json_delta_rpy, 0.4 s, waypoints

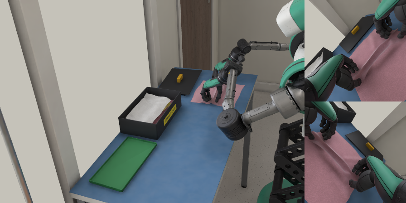R 483 -262 15, 1 1 -100, 96 27 1, 24, tips 15 25 124, 21 64 125, 4 63 125, -12 63 122, -27 65 109. L 485 -79 16, 3 0 -100, -96 26 -3, 24, tips 15 -24 125, 21 -64 125, 4 -64 125, -12 -63 122, -28 -65 110. Base. Camera 113 1360 849, 38 -78 -49, -92 -39 -8

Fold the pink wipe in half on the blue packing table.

{"right": {"position": {"x": 6.3, "y": 0.5, "z": -2.0}, "rotation": {"roll": 0.1, "pitch": -0.2, "yaw": 0.0}, "grip": 0.00, "thumb": {"thumb_x": 2.7, "thumb_y": 33.2, "thumb_z": -11.7}, "index": {"index_x": -1.0, "index_y": -13.6, "index_z": -5.2}, "middle": {"middle_x": 0.0, "middle_y": -5.7, "middle_z": -3.2}, "ring": {"ring_x": 0.0, "ring_y": -2.0, "ring_z": 0.0}, "little": {"little_x": 0.0, "little_y": -3.2, "little_z": 0.0}}, "left": {"position": {"x": 7.1, "y": -1.3, "z": -2.0}, "rotation": {"roll": -0.2, "pitch": -0.1, "yaw": 0.0}, "grip": 0.00, "thumb": {"thumb_x": 1.7, "thumb_y": -20.1, "thumb_z": -6.6}, "index": {"index_x": -0.3, "index_y": 7.7, "index_z": -2.7}, "middle": {"middle_x": 0.0, "middle_y": 3.5, "middle_z": -1.6}, "ring": {"ring_x": 0.0, "ring_y": 0.4, "ring_z": 0.0}, "little": {"little_x": 0.0, "little_y": 2.1, "little_z": 0.0}}, "base": {"forward": 0.1, "left": -0.4, "turn_left": 0.0}}
